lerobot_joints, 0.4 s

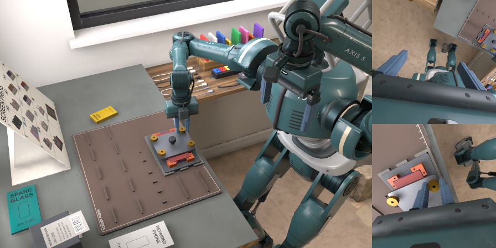R joints 75 73 -72 132 -91 95 -10, 329 -275 64, 0 0 -100, -93 36 0, 24. L joints 157 32 -113 83 143 -113 50, 348 177 436, 0 0 -100, 0 -100 0, 110. Torso joints 351. Base. Camera 879 600 936, -42 -65 -64, -83 55 -2
{"right_j1.pos": 74.6, "right_j2.pos": 73.1, "right_j3.pos": -71.9, "right_j4.pos": 132.4, "right_j5.pos": -91.0, "right_j6.pos": 95.3, "right_j7.pos": -10.1, "right_grip.pos": 21, "left_j1.pos": 156.7, "left_j2.pos": 31.9, "left_j3.pos": -113.1, "left_j4.pos": 82.8, "left_j5.pos": 143.1, "left_j6.pos": -112.7, "left_j7.pos": 50.3, "left_grip.pos": 100, "t1.pos": 350.9, "forward.pos": 0.0, "left.pos": 0.0, "turn_left.pos": 0.0}

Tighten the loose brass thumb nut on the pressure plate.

{"right_j1.pos": 72.8, "right_j2.pos": 72.9, "right_j3.pos": -69.9, "right_j4.pos": 132.5, "right_j5.pos": -91.4, "right_j6.pos": 95.8, "right_j7.pos": 44.3, "right_grip.pos": 19, "left_j1.pos": 156.7, "left_j2.pos": 31.9, "left_j3.pos": -113.1, "left_j4.pos": 82.8, "left_j5.pos": 143.1, "left_j6.pos": -112.7, "left_j7.pos": 50.3, "left_grip.pos": 100, "t1.pos": 351.1, "forward.pos": 0.1, "left.pos": 0.0, "turn_left.pos": 0.0}
